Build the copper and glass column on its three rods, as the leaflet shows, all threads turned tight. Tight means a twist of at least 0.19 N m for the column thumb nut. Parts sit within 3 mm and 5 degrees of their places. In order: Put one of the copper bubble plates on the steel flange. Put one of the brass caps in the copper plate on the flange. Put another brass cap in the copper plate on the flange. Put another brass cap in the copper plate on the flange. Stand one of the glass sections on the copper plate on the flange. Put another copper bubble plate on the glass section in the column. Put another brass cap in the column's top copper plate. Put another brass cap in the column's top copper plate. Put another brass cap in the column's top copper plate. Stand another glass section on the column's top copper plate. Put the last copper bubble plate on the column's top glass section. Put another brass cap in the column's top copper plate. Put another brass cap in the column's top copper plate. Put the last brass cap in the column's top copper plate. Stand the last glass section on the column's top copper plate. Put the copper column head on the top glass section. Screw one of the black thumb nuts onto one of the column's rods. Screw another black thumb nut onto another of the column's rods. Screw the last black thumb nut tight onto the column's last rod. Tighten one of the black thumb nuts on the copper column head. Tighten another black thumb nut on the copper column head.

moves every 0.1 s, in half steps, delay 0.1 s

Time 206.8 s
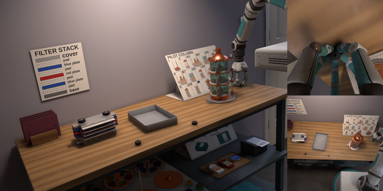C516 R640622679500600500438500579022t500481647i519494646m511515647r489515646l482494646e649487607

R499474497t500509495i488503493m492489492r507492494l513504492
R496450495t500509495r507491494l514504492
R486426489500488500500i487503493m491488492
R473410480500474500500t500510494i486503492m490487491r508489493l516505491
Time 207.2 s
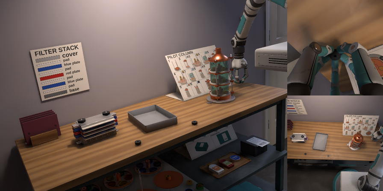C516 R639615678500600500437500578020t500482646i518495645m511515646r489515645l482494646e649483605

R453404465500458500500t500511494i485504491r509489492
R439408454499444502500m489486490l517505490
R433410449497436501500t500512494i484504491r510488492l518505490
R430412450498434499500t500512493m488485489r510487491l518505489
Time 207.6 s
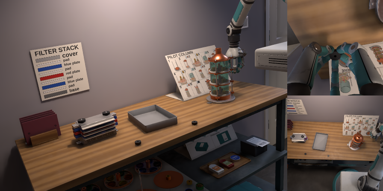C516 R628595671500600500414499552020t500483646i518495645m511515646r489515645l482494646e645467596

R430412450500434500500
R431412448500434500500
R431410448497434501500
R431412448497434501500
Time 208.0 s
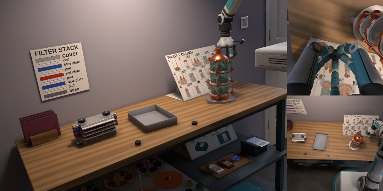C516 R613577660500600501400500504020t500483645i518495645m511515646r489515645l482494646e640454584

R430412450499436502500
R430412450500436500500i483503490
R433412449500434500500
R434418450497434501500
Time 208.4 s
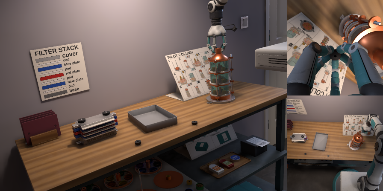C516 R597558649500600501410501457020t500483645i518495645m511515646r489515645l482494646e637444571

R440446456497442501500
R450480463500452500500
R472514477500472500500
R493530493499490502500
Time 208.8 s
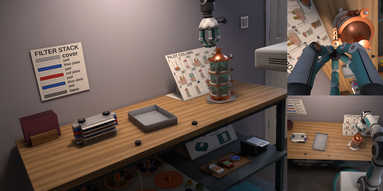C516 R585549640501600500434501425020t500483645i518495645m511515646r489515645l482494646e635441564

R504524500
hold
R504498498
hold
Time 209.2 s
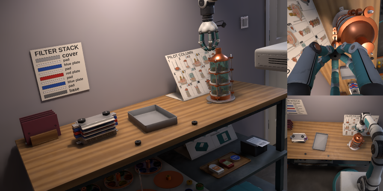C516 R585553640500600500435500424020t500483645i518495645m511515646r489515645l482494646e634442565

hold
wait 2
R504498500m487486488l519505488
hold
hold
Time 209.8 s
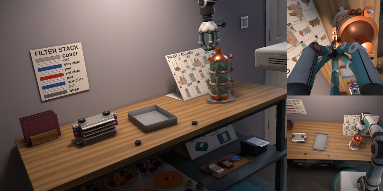C516 R585553640500600500435500424019t500483645i518495645m511515645r489515645l482494645e634442565

Rt500513493m487485489
Ri482503490r511487491l520505488
R503506499
R503518499
R503522499
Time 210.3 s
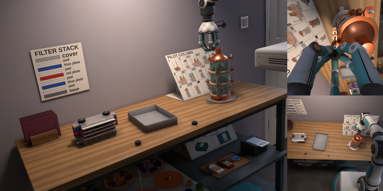C516 R585554640500600500435500424019t500483645i518495645m510515645r489514645l483494646e633442565

R503518499
R503514499
R504510498i483503491m487486489r510488491l519505489
R504508498
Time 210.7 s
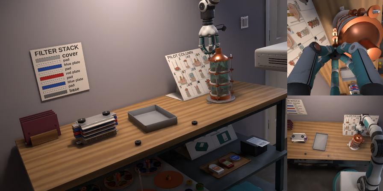C516 R585558640500600500435500424019t500483646i518495645m510515645r489514645l483494646e632443567

R504508498
R503506499
R503502499
hold
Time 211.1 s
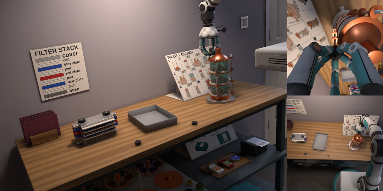C516 R585560640500600500435500424019t500483646i518495645m510515645r489514645l483494646e632444567

hold
R503506499t500512493i483502491m488486490r510489492
R503514499
R503512499500502500500
R503502499500506500500
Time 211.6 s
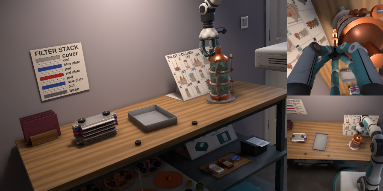C516 R585562640500600500435500424019t500483645i518495645m511515645r489515645l483494645e632444568

R501502498493512496500
R500502500487520491500
R501502503484532487500
R502502501485546486500t500513493i482503490m486486489
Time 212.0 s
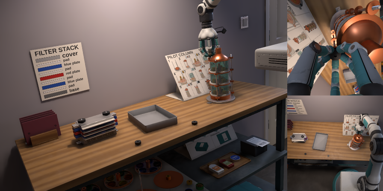C516 R585562640504600494427499432020t500483645i518494646m512514646r490515645l483494645e630446570

R501502498494570487500
R501500498503592488500i481504488m484486487r508487492
R502500497506604487500
R502500497506606487500i481505488m484486488r507488493l517504490
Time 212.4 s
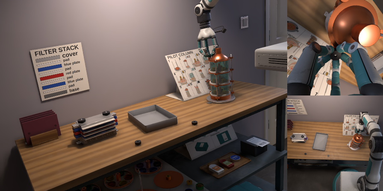C516 R585562640507599488402505481019t500482646i518494646m512514646r491515644l483494645e628449573

R501500498507604485500
R501500498507604485500i482505489m485487489r507489494
R503500499509604487500
R503500499508604488500m486489490r507491494l518505490
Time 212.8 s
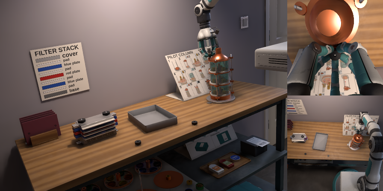C516 R585562640508599488418513555019t500482646i518494646m511514645r490514644l483494645e628450573

R503500499506604487500
R503500499507606485500
R503500499507606485500i484504490m488489491
R504500498509604487500
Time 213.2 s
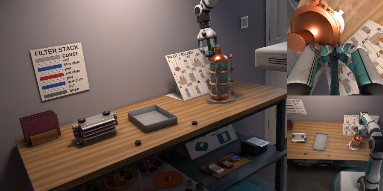C516 R585562640508599488481514597019t500482646i517494645m509514644r488513644l482493646e628450574

R504500498509604487500r510491494l520505488
R504500498508604488500
R504500498506604487500i484503491m489488491r511490492l521506487
R504500498507606485500
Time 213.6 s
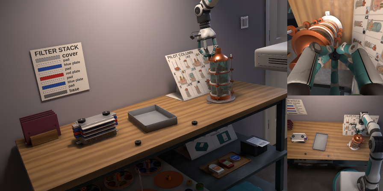C516 R585562640507599488555506583020t500482646i517495644m509515644r488514645l482493646e628450573

R504500498507604485500
R504500498509604487500t500514492i484502492m490487491r512488491l522505486
R504500498509604487500m489486490
R504500498507604485500
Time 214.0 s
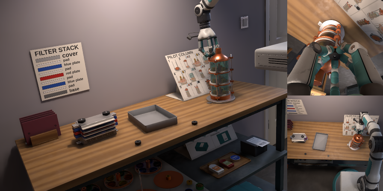C516 R585562640508599488598495521020t500483645i517495644m510515645r488515645l482494646e628450573

R504500498506604487500i483502491m488485489r512486489l522506486
R504500498509604487500
R504500498507600485500
R504500498504566491500i482502490m487484488r512485488l523505486
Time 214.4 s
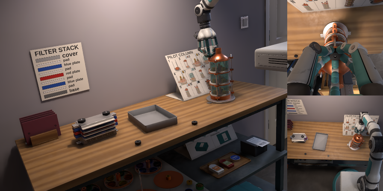C516 R585562640508599488584487447020t500483645i517495644m510515646r489516646l482495645e628449573

hold
Rm486484487r512484488
hold
R504498498t500511494i485502492m488486490r510487491l518503489
R504496498t500504498i494501498m495495497r504495497l507501497
R503492499t500499500i500500501m500501500r500501500l500500501
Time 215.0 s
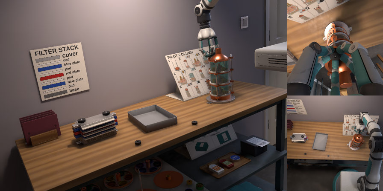C516 R585562640508599488571486431020t500483645i517495645m511515646r489516646l482495645e628450573

R503484499497490501500i500500499l499500500
R502478501498476503500i500500499m500500499r500500499
R502480501496444507500t500500499i500500499m500500499r500500499l500500499
R503488499492412512500t500497500i503499500m502503500r498503500l498499500
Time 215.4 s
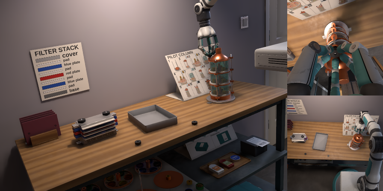C516 R585559641508599488580486441022t500482645i518495645m511516646r489517645l481495646e629449573

R500494500491396513500t500494501i504498501m503504501r497503501l496498501
R502496501491394513500i504498501r497503501
R503498499491394513500t500496501l497498500
R504498498493394515500i502499501m501501500l498499500
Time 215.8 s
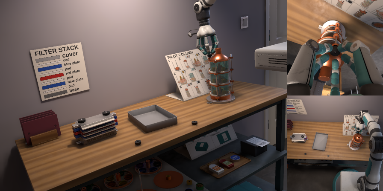C516 R584558641508599487599494513031t500476646i522493645m514520646r486520646l478493646e628449573

R503498499493394515500m501501500
R503498499491394513500
R503500499491394513500
R503500499491394513500
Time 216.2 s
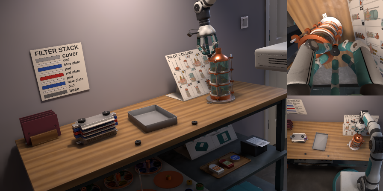C516 R584558641508599488560505580034t500475646i523492646m515521646r485520646l476492646e629449572

R504498498491394513500
R504498498491392513500
R503498499491392513500
R503498499491394513500
